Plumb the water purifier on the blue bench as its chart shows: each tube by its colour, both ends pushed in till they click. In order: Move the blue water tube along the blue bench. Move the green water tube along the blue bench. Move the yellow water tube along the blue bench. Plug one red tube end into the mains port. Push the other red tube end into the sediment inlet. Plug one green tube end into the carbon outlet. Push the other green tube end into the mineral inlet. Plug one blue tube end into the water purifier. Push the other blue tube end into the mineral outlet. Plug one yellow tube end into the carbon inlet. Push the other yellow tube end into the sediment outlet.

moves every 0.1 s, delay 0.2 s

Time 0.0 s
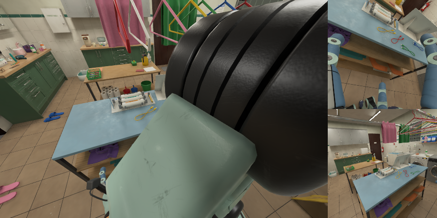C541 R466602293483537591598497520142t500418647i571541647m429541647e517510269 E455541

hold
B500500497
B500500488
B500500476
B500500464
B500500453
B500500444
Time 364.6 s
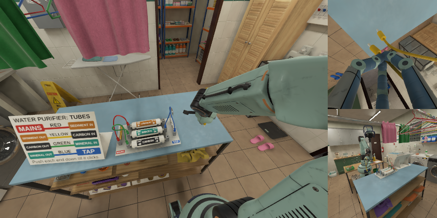C545 R560615347538584539558446561000t500496647i509501649m493504649e549508257 E488546

hold
hold
hold
hold
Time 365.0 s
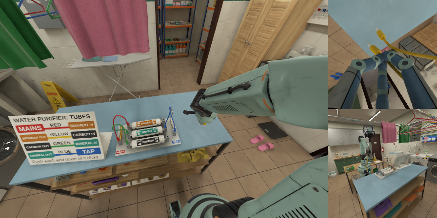C545 R560615347538584539558446561000t500496647i509501649m493504649e549508257 E488546

hold
hold
hold
hold
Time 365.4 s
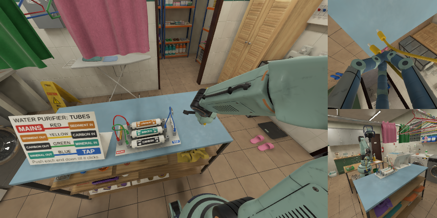C545 R560615347538584539558446561000t500496647i509501649m493504649e549508257 E488546

hold
R488495490500503500500
R476491480500507500500
R471489476500509500500
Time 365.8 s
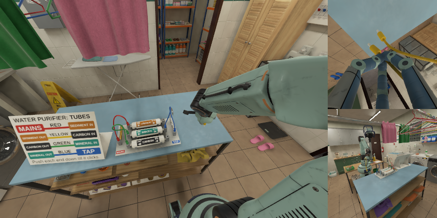C546 R559615346538584539558446560000t500496647i509501649m493504649e549507255 E488546

R471489477500509500500
R469490478500509500500
R468492480500509500500
R466494483499504500500
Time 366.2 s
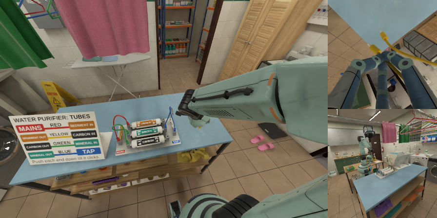C545 R547610336542584535565445552000t500496647i509501649m493504649e551507252 E488546

R465495485499498500500
R464497488499495500500
R463499490500495500500
R462500492500494500500
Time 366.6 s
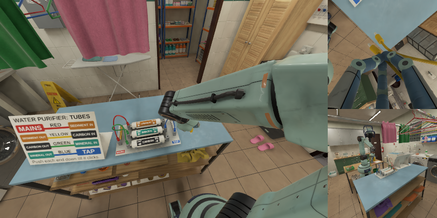C546 R532608329543584533567445551000t500496647i509501649m493504649e550507253 E488546

R462501493499494501500
R464505496499493500500
R467508501500491500500
R475513507501488500500
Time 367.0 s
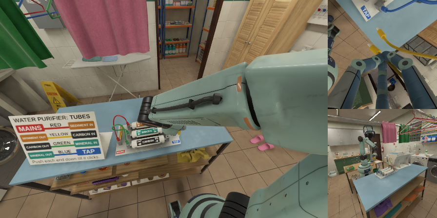C545 R515608326540584537562445556000t500496647i509501649m493504649e545508258 E488546

R482516512502486500500
R489518514502486500500
R492519515502487500500
R495517513501490500500
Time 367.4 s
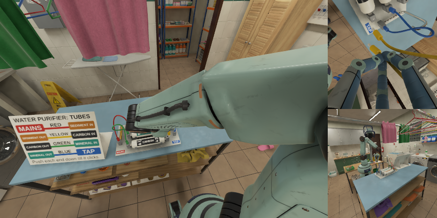C545 R505614330534582545550443566000t500496647i509501649m493504649e539509262 E488546

R497515511500493500500
R499514510501495500500
R500513510501495500500
R500513510501495500500
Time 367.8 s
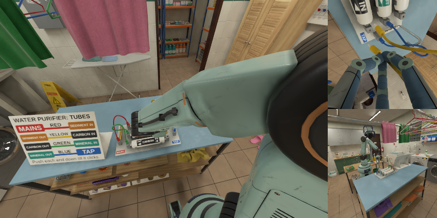C545 R502621335528582550540442571000t500496647i509501649m493504649e535511267 E488546

R501513510501496500500
R501513509501496500500
R501512508500496500500
R501507505500497500500
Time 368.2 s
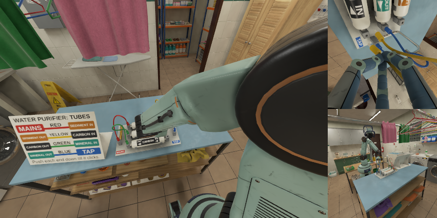C545 R503627340525581553535441573000t500496647i509501649m493504649e531513270 E488546

hold
R500500500
hold
hold
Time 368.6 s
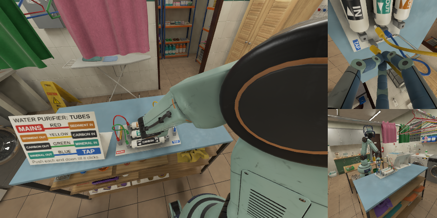C546 R503630342524581554533441574000t500496647i509501649m493504649e531513272 E488546

hold
hold
hold
hold
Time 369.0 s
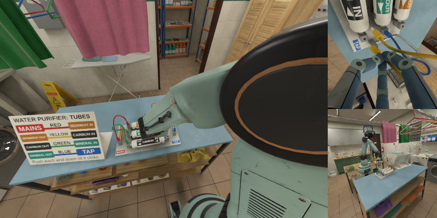C546 R503630342524581554533441574000t500496647i509501649m493504649e531513272 E488546

hold
hold
hold
hold
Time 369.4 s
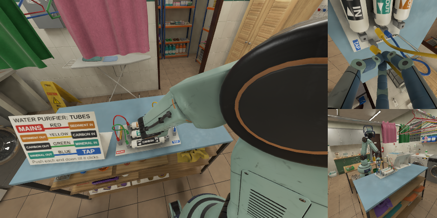C545 R503630342524581554533441574000t500496647i509501649m493504649e531513272 E488546

hold
hold
hold
hold
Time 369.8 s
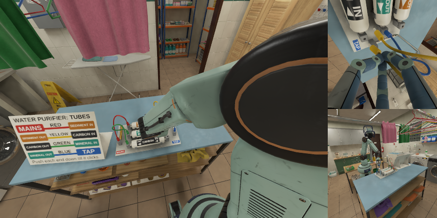C545 R503630342524581554533441574000t500496647i509501649m493504649e531513272 E488546

hold
hold
hold
hold
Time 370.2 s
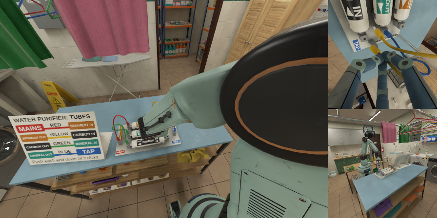C545 R503630342524581554533441574000t500496647i509501649m493504649e531513272 E488546

hold
hold
R502505500501500501500
R503511500502500502500
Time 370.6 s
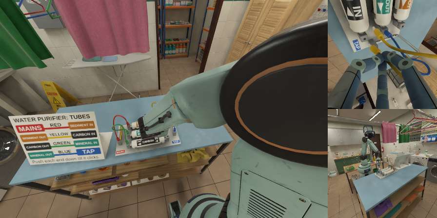C545 R503630342524581554533441574000t500496647i509501649m493504649e531513272 E488546

R504513499502500502500
R504511498502500502500
R502507499
hold
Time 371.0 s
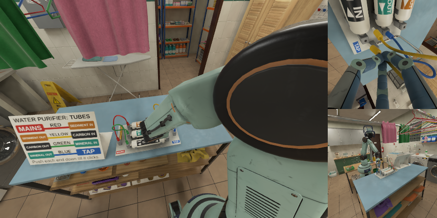C546 R504634342522580556534440572000t500496647i509501649m493504649e529514274 E488546

hold
hold
hold
hold
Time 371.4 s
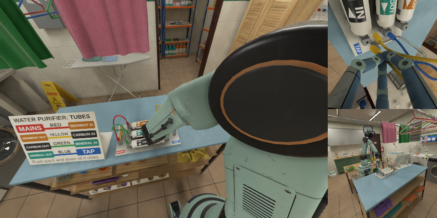C545 R504635342521580557535440572000t500496647i509501649m493504649e529515274 E488546

hold
hold
hold
hold
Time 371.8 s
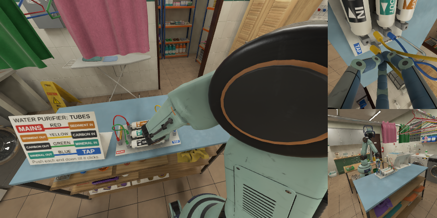C545 R504635342521580557535440572000t500496647i509501649m493504649e529515274 E488546

hold
hold
hold
hold
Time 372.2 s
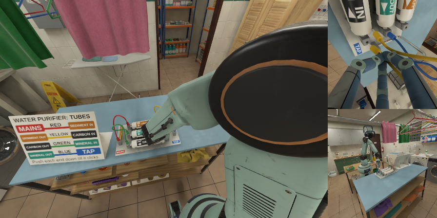C545 R504635342521580557535440572000t500496647i509501649m494504649e529515274 E488546

hold
hold
hold
hold
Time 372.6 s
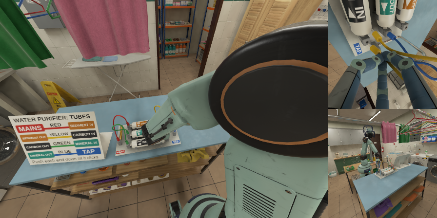C545 R504635342521580557535440572000t500496647i509501649m494504649e529515274 E488546

hold
hold
hold
hold
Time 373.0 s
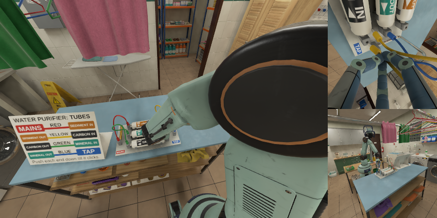C545 R504635342521580557535440572000t500496647i509501649m494504649e529515274 E488546

hold
hold
hold
hold
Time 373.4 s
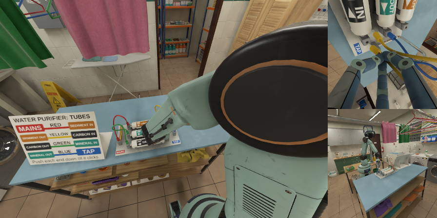C545 R504635342521580557535440572000t500496647i509501649m494504649e529515274 E488546

hold
hold
hold
hold
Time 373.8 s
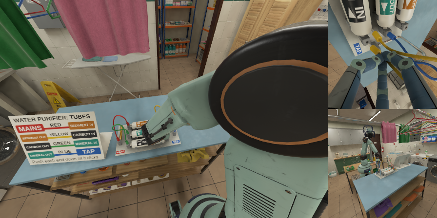C545 R504635342521580557535440572000t500496647i509501649m494504649e529515274 E488546

R500505500
R500509500
R501508501
R502505501
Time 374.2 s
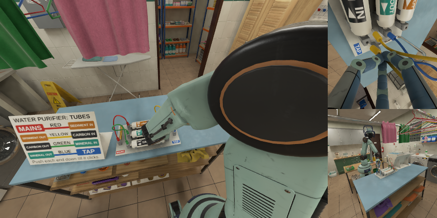C545 R504637342521580557535440572000t500496647i509501649m494504649e528515275 E488546

R503503501
R503503502
R503503502
R503504501
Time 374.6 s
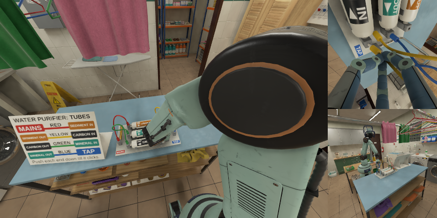C545 R505639342521580557535440572000t500496647i509501649m493504649e527516277 E488546

R502504497504500502500
R500504494507500504500
R499503495505500504500
R500502498
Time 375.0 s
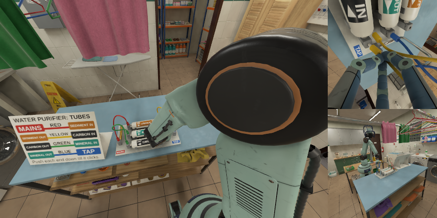C546 R506640342520578560536437569000t500496647i509502649m494504649e526516277 E488546

hold
hold
hold
hold
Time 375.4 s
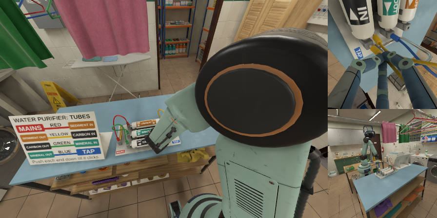C545 R506641341517576562538436567000t500496647i509502649m494504649e526516277 E488546

hold
hold
hold
hold
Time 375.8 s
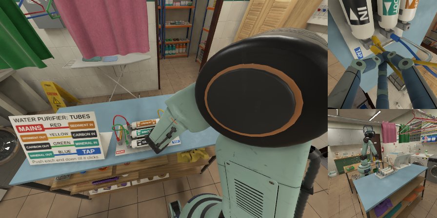C545 R506641341517576562538436567000t500496647i509502649m494504649e526516277 E488546

hold
hold
hold
hold
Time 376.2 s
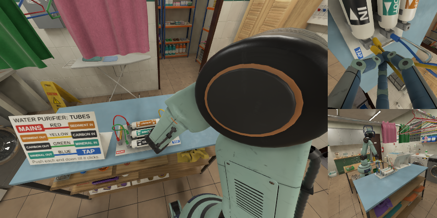C545 R506641341517576562538436567000t500496647i509502649m494504649e526516277 E488546

hold
hold
hold
R500505500
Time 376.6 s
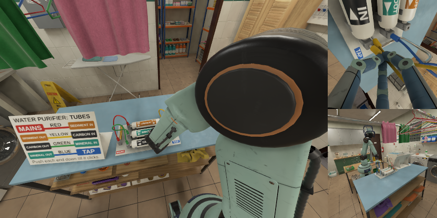C545 R506641341517576562538436567000t500496647i509502649m494504649e526516277 E488546

R501509500
R501511500
R500511500
R500512499
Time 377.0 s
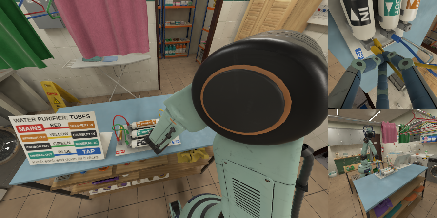C545 R506643342517576563538436567000t500497647i509502649m494505649e524518279 E488546

R501513500
R501513501
R502512501
R502509501t500511493
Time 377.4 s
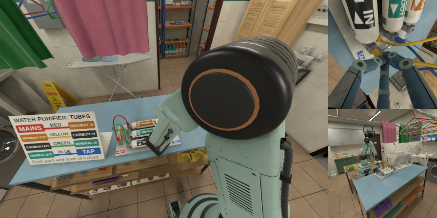C545 R506646342517576563538436567000t500501645i509504650m496509649e522520281 E488546

hold
hold
Rt500509495i475485484m519480485
Rt500505497i481489488m513483489
